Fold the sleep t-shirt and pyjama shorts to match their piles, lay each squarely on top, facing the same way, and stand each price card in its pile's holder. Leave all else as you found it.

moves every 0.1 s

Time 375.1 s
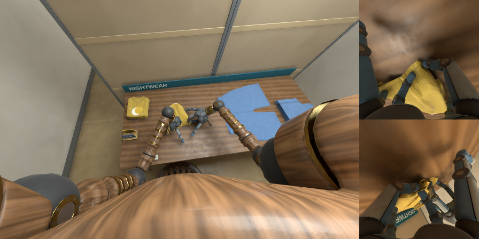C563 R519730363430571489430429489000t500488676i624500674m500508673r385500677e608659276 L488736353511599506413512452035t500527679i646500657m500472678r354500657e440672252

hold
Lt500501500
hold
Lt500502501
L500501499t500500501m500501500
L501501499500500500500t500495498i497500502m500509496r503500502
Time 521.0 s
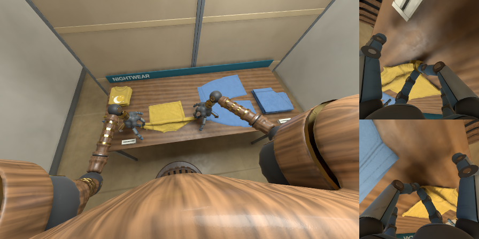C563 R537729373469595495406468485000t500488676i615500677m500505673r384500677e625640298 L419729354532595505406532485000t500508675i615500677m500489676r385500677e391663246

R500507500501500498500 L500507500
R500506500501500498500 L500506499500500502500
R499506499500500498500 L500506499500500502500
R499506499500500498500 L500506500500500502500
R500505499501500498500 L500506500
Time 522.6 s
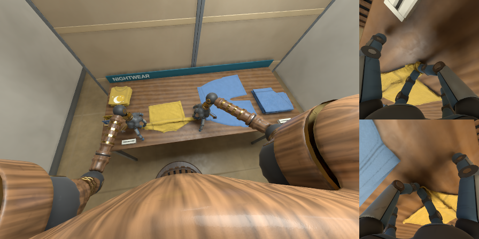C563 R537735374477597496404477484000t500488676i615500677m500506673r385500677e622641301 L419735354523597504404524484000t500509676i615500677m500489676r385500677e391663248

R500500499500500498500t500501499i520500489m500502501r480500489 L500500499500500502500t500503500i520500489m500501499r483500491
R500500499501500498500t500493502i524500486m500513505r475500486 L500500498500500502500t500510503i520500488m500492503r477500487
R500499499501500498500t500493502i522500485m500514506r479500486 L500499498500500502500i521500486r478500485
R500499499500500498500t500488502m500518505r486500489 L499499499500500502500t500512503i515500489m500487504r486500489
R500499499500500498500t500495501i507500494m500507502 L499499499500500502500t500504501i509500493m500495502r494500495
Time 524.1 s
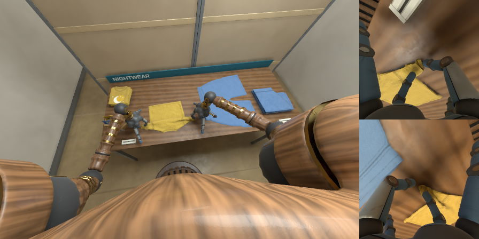C563 R538731374483599498403483484035t500473678i646500657m500527679r358500662e622639303 L418731354517599503403517484035t500527679i646500658m500473679r354500657e390662249

R500494499r496500496
hold
Rr496500496
Rr497500497
R499498499 L500498499
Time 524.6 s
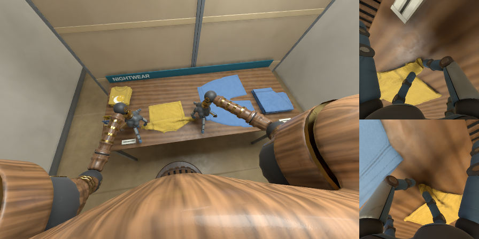C563 R538730374483599497403483484035t500473678i646500657m500527679r358500661e623639303 L418730354517598503403517484035t500527679i646500658m500473679r354500657e390662249

R498494502 L500494502
R497489506r497500497 L501490505
R495485509 L501487508
R493483511500500499500r497500497 L502485510
R491483514r497500497 L502484513500500501500
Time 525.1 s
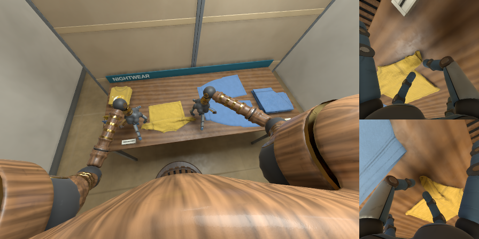C563 R536723379484599497403484484035t500473678i646500657m500527679r360500663e621637308 L419723359517599503403517484035t500528679i646500658m500473679r354500657e388661253

R489485518500500499500r494500494 L503485517
R485491522500498499500r493500494 L505489523500502501500
R480496526501496499500 L506494527500503501500
R475499531502495499500r497500497 L507498532501504501500
R470499533502495499500r497500497e468490538 L507500537502505502500
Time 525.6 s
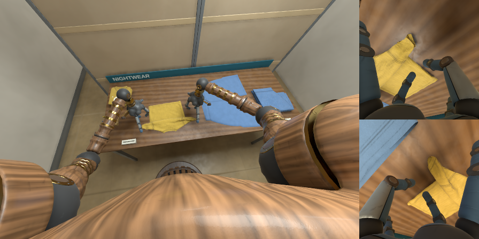C563 R525720393486599497404486478035t500473678i646500657m500527679r356500659e611633322 L422720374514599501402514489035t500528679i646500658m500473679r354500657e385655270

R467498533502495499500e464488538 L508499538502506502500
R467498533502495499500r498500498e461488535 L509499538502506501500
R469500530502495499500 L509499536502505501500
R471501526502495499500 L509501532502505501500
R476504521502496499500 L508504526502504501500
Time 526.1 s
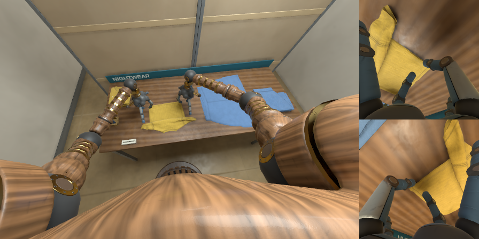C563 R508721410489599497406488468035t500473678i646500657m500527679r354500657e591627340 L427720394512599501401512500035t500528679i646500658m500473679r354500657e387644291

R480508518502497500500 L507508521502503501500
R483509514502498500500 L505509517501503501500
R486508511502498500500 L505509513501503501500
R489506509502498500500 L504507511
R492505506 L503505508501501500500
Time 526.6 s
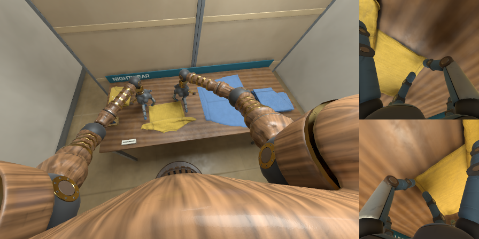C563 R500725417489599498407489464035t500473678i646500657m500527679r354500657e577625345 L430725403511599501401511504035t500528679i646500658m500473679r354500657e392640302

R496502502 L501502504
R499500500
hold
hold
R500502498500500499500 L500502498500500501500
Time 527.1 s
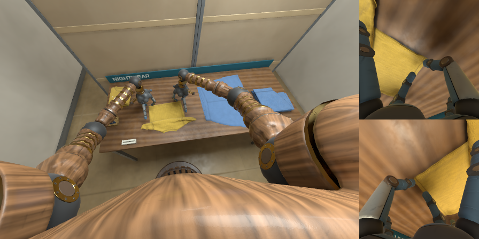C563 R499726418490599498407490464035t500473678i646500657m500527679r354500657e575625346 L430726404511599501401510505035t500528679i646500658m500473679r354500657e392639303

R500505498500499498500 L500505499500500502500
R500508498500499498500 L499509499500500502500
R500511498501500497500 L498511499500500503500
R500512498501500496500 L499512498499500504500
R500512497500500496500 L500512498499500504500
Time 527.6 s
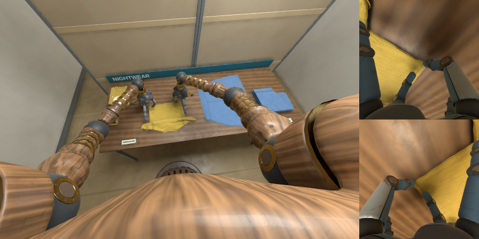C563 R499732418495600498407495463035t500473678i646500657m500527679r354500657e571626346 L429732403505600500400505505035t500528679i646500658m500473679r354500657e395639305

R501509498 L500509499
R500506498501500498500 L499506499500500502500
R500502498
Re494497503
hold
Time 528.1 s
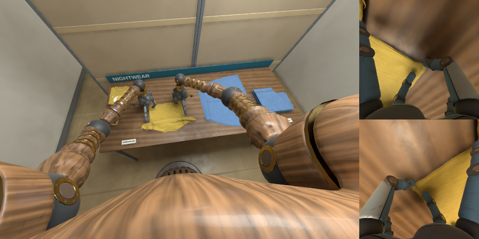C563 R499735417498600499407498464035t500473678i646500657m500527679r354500657e568626347 L429735403503600500400503505035t500528679i646500658m500473679r354500657e397639306

hold
R501501499 L501501499
R501502499 L501503499
R500504499 L500505499
R500505499 L500505499
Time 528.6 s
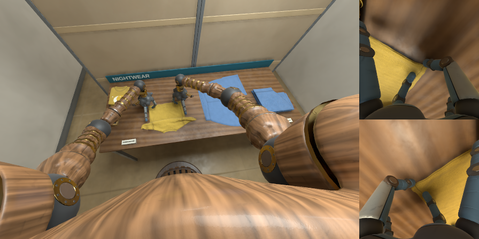C563 R499736417498600499407498463035t500473678i646500657m500527679r354500657e567626347 L429737403503600500400503505035t500528679i646500658m500473679r354500657e397639306

R500505498 L501504498
R500503498 L501503498
hold
hold
R500503498t500501500m500499500 Lt500498499m500502499
R499503498t500507497i496500504m500490495r504500504 L502503498t500493497i498500502m500510496r504500504
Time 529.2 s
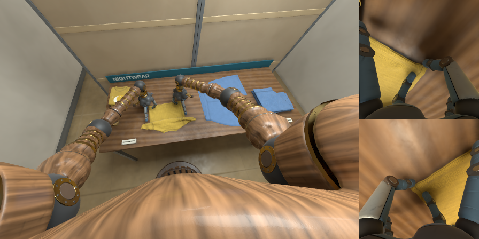C563 R499737418498600499407498463034t500473678i646500657m500527678r354500657e566627347 L429737404502600500400502505034t500527679i646500658m500473678r354500657e398640307

R498503498t500515492i493500506m500478488r507500506 L503503498t500485492i495500505m500522488r507500506
R498502497t500517491i492500506m500476486r508500506 L504502498t500484491i491500508m500524486r508500506
R498499497t500519488i492500506m500473481r508500506 Lt500481488i491500507m500528481r508500506
R499498498500500501500t500513492i492500506m500481487r508500506 L503498498t500486491i492500506m500519487r508500506
R499498498t500512493i492500505r508500505 L503498498t500488493i492500506m500516489r508500505
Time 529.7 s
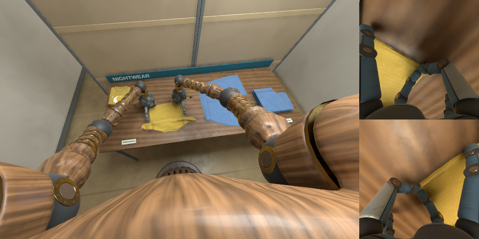C563 R498738417497600499407497463000t500488671i636500666m500507668r364500666e565627346 L430738403503600500400503505000t500512671i636500666m500494668r364500666e399640306

Rt500513493i492500505m500482489r508500505 L502498498500500499500t500487493i492500505m500517489r508500505
R499499498t500517491i492500505m500480488r508500505 L502499499t500485491i492500505m500518488r508500505
R499499498t500518490i492500505m500479487r508500505 L502499499t500483490m500520487r508500505
R498499498t500518491i492500505m500480489r509500505 L502499499t500481489i494500503m500521486r508500505
Rt500515493i491500504m500484492r509500504 L502499499t500480488i494500503m500522485r508500504
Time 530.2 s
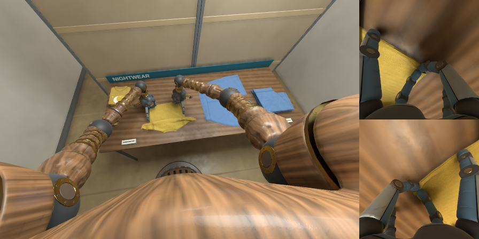C563 R497738417497600499407497463000t500488675i623500674m500505670r377500674e565627346 L431738403504600500400504505000t500512674i626500672m500495670r377500674e399640306

R499500498t500513494i494500503m500487494r507500503 L503499498t500480489i494500503m500522487r506500503
R498501498i495500502m500487493r505500502 Lt500480487i494500503m500523484r504500502
R498501498499500501500i497500501 L502500499t500478485i495500502m500526481r504500501
R498502497t500516490i499500500m500482488r501500500 L502501499500500499500m500527479
Rt500523484m500472478r499500500 L502501499t500478484i497500501e501496505
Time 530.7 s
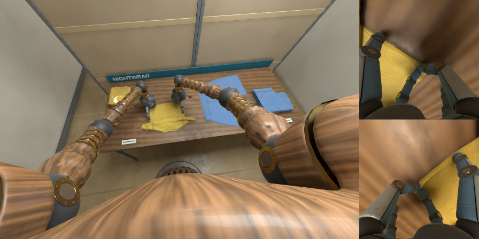C563 R496737417497600498407496464000t500488677i616500677m500507674r385500677e564627347 L432738403504600500400504505000t500510676i617500676m500494673r385500677e399640307

R498502497500500501500t500524483m500471477r499500500 L502501498t500478484
R498502497 L502501498500500499500m500527478
Ri499500501r501500501 L502500499t500480486m500524480
R499501498 L502500499
hold
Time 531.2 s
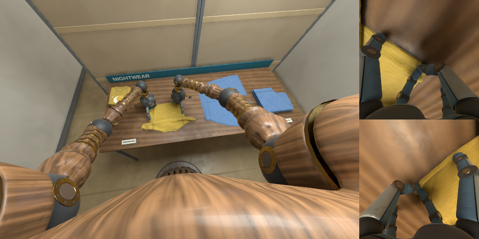C563 R495737416496600498407496464000t500489676i616500677m500507674r384500677e564627346 L433738403505600500400505505000t500509675i616500677m500496672r385500677e399640307

hold
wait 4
R501500499500501501500 L500498499
R501498499 L499496500
R501495500500501500500 L498494502501498500500
R502492502501502500500 L497492502t500479485
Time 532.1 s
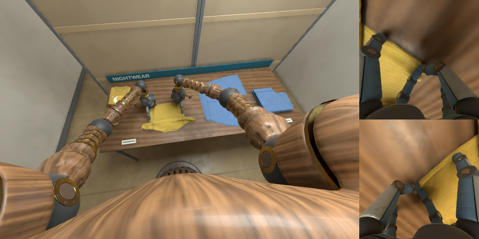C563 R495737416495600498406495465000t500489677i616500677m500507674r384500677e565627346 L433736404505600500400505503000t500509675i616500677m500496672r385500677e398639307

R502493504501502501500 L497492503500498499500
R502495505500502501500 L497494506500498499500
R501497507500502501500 L497496509501498499500
R500497510500501501500 L496498510t500502503i530500481m500493507r469500481
R500498511500501501500 L496499511500499499500
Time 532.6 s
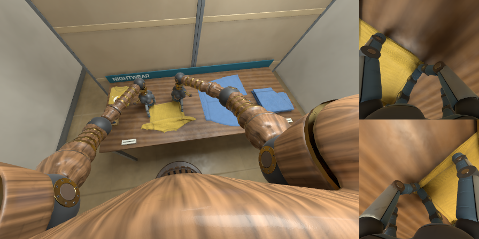C563 R496734421494600499405494468000t500489677i616500677m500507674r384500677e564626347 L431734408507600501400507500000t500509676i621500674m500496673r379500674e399637309

R499498510500501502500 L497499511500498499500t500500503
R499498509 L498498510501499499500t500497501m501500503
R500498508500501501500 L499498508501499499500t500496500m501503501
R499499505 L499498506t500494500m500505501
R500499504501501500500 L500499504t500494501m500507501
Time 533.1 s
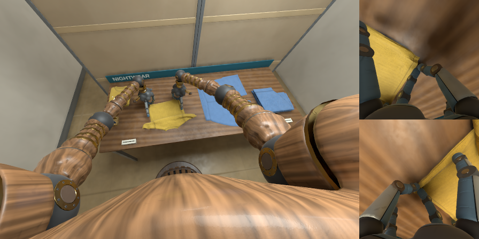C563 R495734426491600498405491470000t500489677i616500677m500507674r384500677e558624349 L430734414509600501400509498000t500508680i645500658m500491680r354500658e402634314

L500499502t500492500m500509499
Lt500485490i498500501m500525487r502500502
Lt500498497i499500501m500503496r501500501
Lt500499497r501500500
Li501500499r499500499
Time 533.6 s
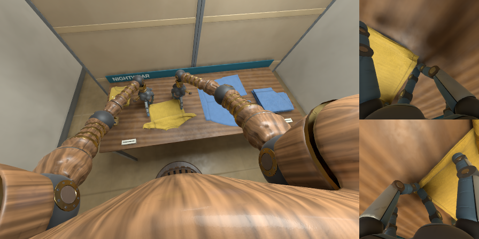C563 R495734427492600499405492470000t500489677i616500677m500507674r384500677e558624349 L430734415509600501400509498000t500508681i645500659m500492681r356500659e403633315

Lt500498498i501500499m500502497
Lt500496497i499500500m500507496r498500498
Li499500500m500507495r500500499
Lt500497498i499500501m500506497r501500501
Lr499500499
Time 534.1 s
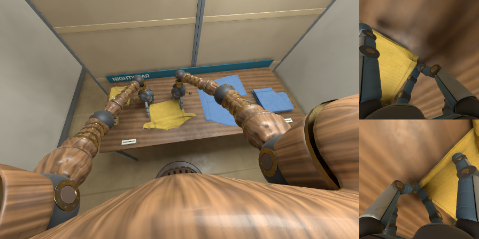C563 R495734427492600499405492470000t500489677i616500677m500507674r384500677e558624349 L430734415509600501400509498000t500507679i639500664m500491680r361500663e403633315

Lm500506497r498500498
hold
Lm500505497
hold
Lt500498498
Li499500500r496500497
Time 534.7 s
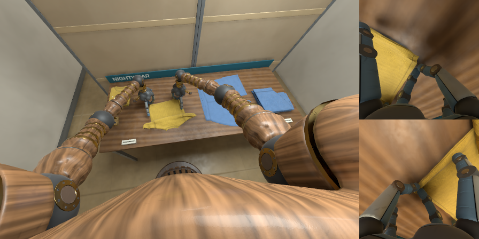C563 R495734427492600499405492470000t500489677i616500677m500507674r384500677e558624349 L430734415509600501400509498000t500507679i641500662m500491680r363500665e403633315

Lt500497498i499500501m500506496r497500497
L501498499i498500501r498500498
L501495496i495500504
L502491493t500497498i496500503r504500503
L503489491500499500500t500499499i499500500m500504498r503500502
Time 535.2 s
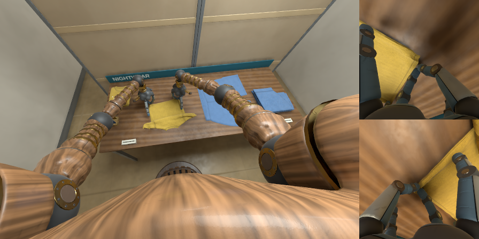C563 R495734427492600499405492470000t500489677i616500677m500507674r384500677e558624349 L430732413508600502400509498000t500507679i637500665m500492679r363500665e401634313

L503487490t500501499i505500496m500501498r498500498
L504486488500499501500t500508500i509500493m500493500r492500493
L505486487499498501500t500506500i508500493m500496500r491500492
L508487485t500507501m500492501
L510489482499499501500t500503500i502500498m500496500
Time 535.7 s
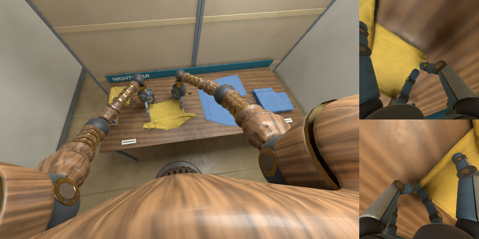C563 R495734427492600499405492470000t500489677i616500677m500507674r384500677e558624349 L433725407507600501400507495010t500515679i645500658m500486679r355500658e396637307

L514491479499498501500t500507500m500492500r499500500
L516492477t500502500m500498500
L521493474499498500500t500506500m500494500
L525493473499497501500t500502500m500498500r501500500e502510489
L529494471499497501500t500507500m500492500e504510490
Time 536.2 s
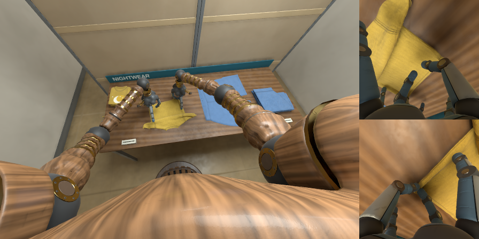C563 R495734427492600499405492470000t500489677i616500677m500507674r384500677e558624349 L444720393505600501401506490022t500521679i646500657m500480679r355500658e395644299

L532495470499497501500t500502500m500498500r499500499e508511489
L534497469499497501500t500506500m500493500
L533497469499498501500t500503500m500498500
L532498470499498501500t500506500m500493500
L530499471499498501500t500503500m500497500
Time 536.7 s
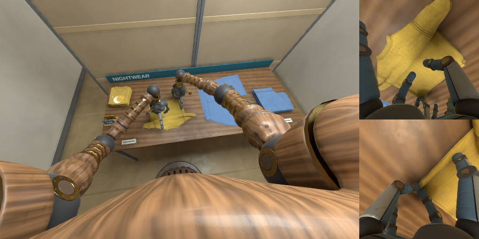C563 R495734427492600499405492470000t500489677i616500677m500507674r384500677e558624349 L462719377503600501401504485037t500529679i646500657m500472678r354500657e400652290

L528501473499498501500t500506500m500493500
L525504476500498501500t500503500m500498500
L523506478500498501500t500506500m500493500
L520507481499498501500t500502500m500498500
L517507483499499501500t500506500m500493500e507503499
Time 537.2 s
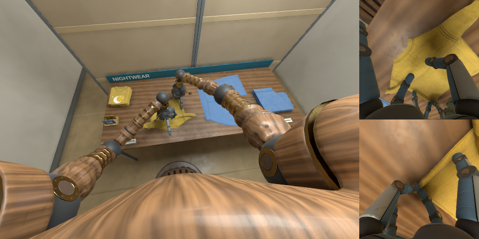C563 R495734427492600499405492470000t500489677i616500677m500507674r384500677e558624349 L475722365501600500402501481049t500535679i646500657m500466678r354500657e407658285

L515507485500499501500t500502500m500498500e506502499
L512506487t500506500m500493500
L511506488t500502500m500498500
L509505490499499500500t500506500m500493500
L508504491t500510500m500489500
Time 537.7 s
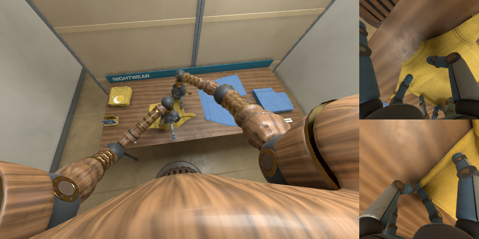C563 R495734427492600499405492470000t500489677i616500677m500507674r384500677e557624349 L481726359500600500402500479063t500542679i646500657m500459678r354500657e410660282

L505502494
hold
L500499499
hold
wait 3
R500498497 L500500497 B501500500
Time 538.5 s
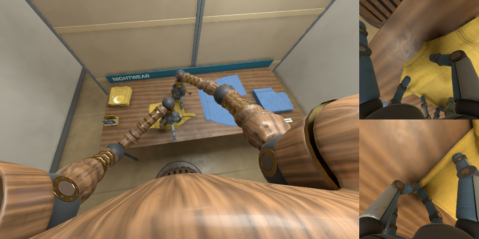C563 R495734427492600499405492470000t500489677i616500677m500507674r384500677e557624349 L482726358501600500402500479080t500550679i646500657m500450679r354500657e411660282

R501498495 L501500495 B503500500
R501499493 L501499493 B506500500
R501500491 L500499492500500501500 B508500500
R501499490 L500500491 B510500500
R502499488 L502500488 B511500499
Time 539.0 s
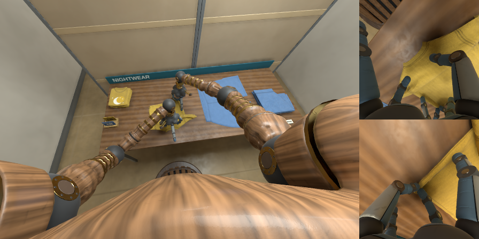C563 R495734423492600499405492470000t500489677i616500677m500507674r384500677e562626347 L482726355500600500402500479080t500550679i646500657m500450679r354500657e411662278

R502499486 L503500486 B512500499
R502499484 L502500485 B514500499
R502499484 L501499484 B515500500
R502499485 L501500484 B515500500
R502500484 L501500484 B515500500
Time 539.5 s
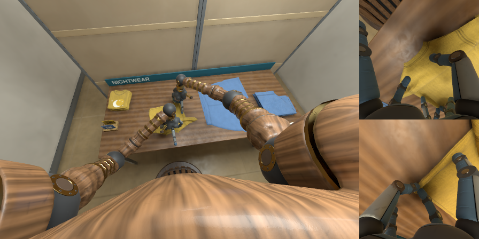C563 R496734415492600499405492470000t500489677i616500677m500507674r384500677e570629344 L483726347500600500402500479080t500550679i646500657m500450679r354500657e412665271

R502499483 L502499484 B515500499
R502499484 L503499484 B515500499
R503499485e508502497 L502499484 B515500499
R502500485 L501500485 B514500500
R501499487 L501500487500499500500 B513500500
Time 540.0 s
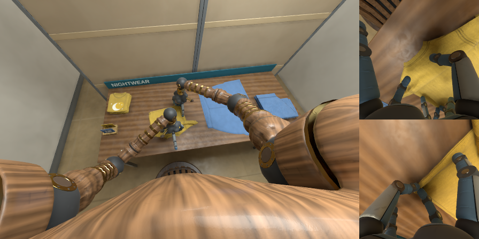C563 R497734407492600499405492470000t500489677i616500677m500507674r384500677e577632340 L485726339500600500402500479080t500550679i646500657m500450679r354500657e412666265

R500499487 L501500488 B511500500
R501499489 L501499489 B510500499
R501499491 L501499490 B508500499
R501499494 L500499493 B506500500
R501499496 L500500495 B504500500
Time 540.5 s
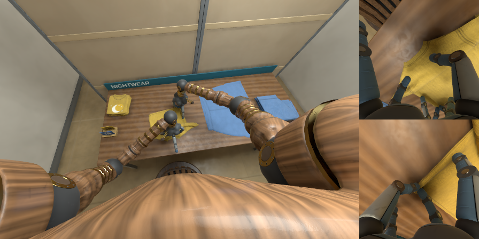C563 R498734403492600499405492470000t500489677i616500677m500507674r384500677e580634338 L485726334500600500402500478080t500550679i646500657m500450679r354500657e410667262

hold
R500499498 L500499498
hold
hold
hold
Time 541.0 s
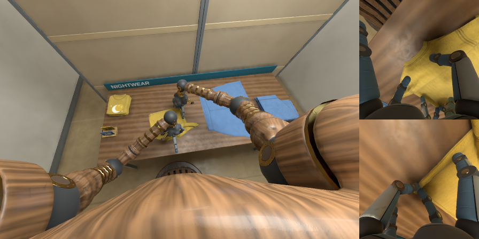C563 R498734403492600499405492470000t500489677i616500677m500507674r384500677e580634338 L485726334500600500402500478080t500550679i646500657m500450679r354500657e410667263

hold
L499501499
L499503498
L499506498
L499508499
L499510499
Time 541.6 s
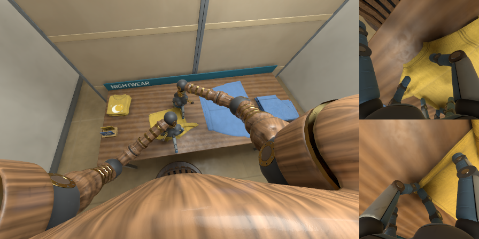C563 R498734403492600499405492470000t500489677i616500677m500507674r384500677e580634338 L485729334500600500402500478080t500550679i646500657m500450679r354500657e410667263

L499511498
L499510498
L499508499
L499506499
L500504499
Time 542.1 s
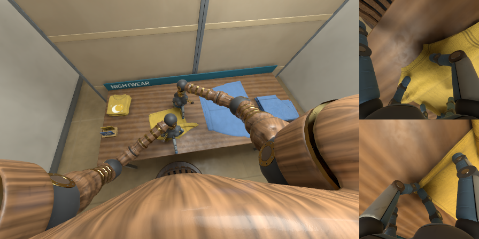C563 R498734403492600499405492470000t500489677i616500677m500507674r384500677e580634338 L485734334500600500402500478080t500550679i646500657m500450679r354500657e409667262

hold
hold
hold
L499501499
L499503499
L499504498
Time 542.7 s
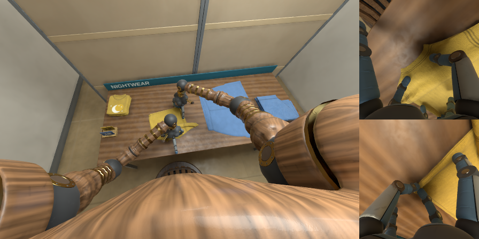C563 R498734403492600499405492470000t500489677i616500677m500507674r384500677e580634338 L485735334500600500402500478080t500550679i646500657m500450679r354500657e409667262

L500505498
L500505499
L500503499
Lm500499501
Lt500498500i499500501m500503500r501500501
